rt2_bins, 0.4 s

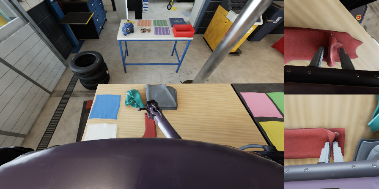R 414 -63 823, 0 0 -100, 99 12 0, 8. L 155 45 824, 0 0 -100, -61 79 0, 39. Base. Head 0 58. Camera 122 1 1639, 53 0 -85, 0 -100 0

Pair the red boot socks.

0 133 129 128 128 128 128 181 124 133 128 128 128 128 132 128 128 128 128 128
